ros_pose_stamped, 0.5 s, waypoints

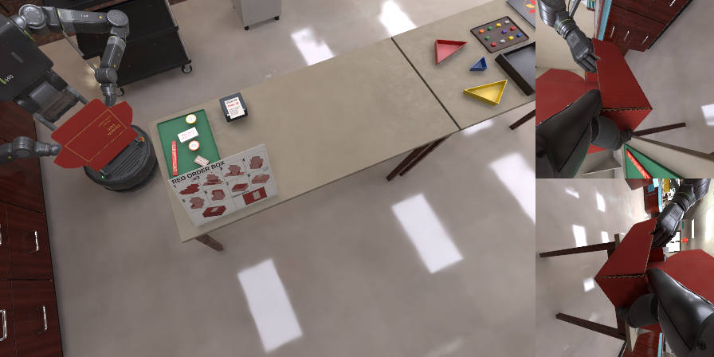R 466 -114 131, 60 -1 -80, 1 100 0, 4, tips 14 37 124, 21 56 124, 4 57 124, -12 58 121, -27 57 109. L 462 135 131, 61 0 -79, -1 100 -1, 5, tips 13 -35 124, 21 -55 125, 4 -56 124, -13 -57 122, -28 -57 109. Base. Camera 1516 6 1309, -24 26 -94, 79 61 -3
right_pose: {position: {x: 0.4658, y: -0.1138, z: 0.1313}, orientation: {x: 0.006, y: 0.949, z: -0.003, w: 0.316}}
right_gripper: {position: 0.0045}
right_thumb: {thumb_x: 0.0143, thumb_y: 0.0370, thumb_z: 0.1241}
right_index: {index_x: 0.0205, index_y: 0.0564, index_z: 0.1243}
right_middle: {middle_x: 0.0044, middle_y: 0.0566, middle_z: 0.1238}
right_ring: {ring_x: -0.0121, ring_y: 0.0582, ring_z: 0.1208}
right_little: {little_x: -0.0271, little_y: 0.0570, little_z: 0.1091}
left_pose: {position: {x: 0.4616, y: 0.1345, z: 0.1310}, orientation: {x: -0.006, y: 0.946, z: -0.001, w: 0.325}}
left_gripper: {position: 0.0052}
left_thumb: {thumb_x: 0.0130, thumb_y: -0.0353, thumb_z: 0.1240}
left_index: {index_x: 0.0209, index_y: -0.0548, index_z: 0.1252}
left_middle: {middle_x: 0.0039, middle_y: -0.0562, middle_z: 0.1244}
left_ring: {ring_x: -0.0127, ring_y: -0.0565, ring_z: 0.1216}
left_little: {little_x: -0.0280, little_y: -0.0573, little_z: 0.1092}
base: {forward: 0.0000, left: 0.0000, turn_left: 0.000}

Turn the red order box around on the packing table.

right_pose: {position: {x: 0.4658, y: -0.1140, z: 0.1314}, orientation: {x: 0.006, y: 0.949, z: -0.002, w: 0.315}}
right_gripper: {position: 0.0000}
right_thumb: {thumb_x: 0.0155, thumb_y: 0.0540, thumb_z: 0.1177}
right_index: {index_x: 0.0204, index_y: 0.0478, index_z: 0.1208}
right_middle: {middle_x: 0.0045, middle_y: 0.0524, middle_z: 0.1219}
right_ring: {ring_x: -0.0129, ring_y: 0.0585, ring_z: 0.1208}
right_little: {little_x: -0.0271, little_y: 0.0574, little_z: 0.1091}
left_pose: {position: {x: 0.4618, y: 0.1340, z: 0.1312}, orientation: {x: -0.006, y: 0.946, z: -0.001, w: 0.325}}
left_gripper: {position: 0.0000}
left_thumb: {thumb_x: 0.0135, thumb_y: -0.0481, thumb_z: 0.1200}
left_index: {index_x: 0.0205, index_y: -0.0488, index_z: 0.1230}
left_middle: {middle_x: 0.0040, middle_y: -0.0540, middle_z: 0.1235}
left_ring: {ring_x: -0.0124, ring_y: -0.0539, ring_z: 0.1206}
left_little: {little_x: -0.0281, little_y: -0.0571, little_z: 0.1091}
base: {forward: -0.0556, left: 0.0681, turn_left: -0.039}
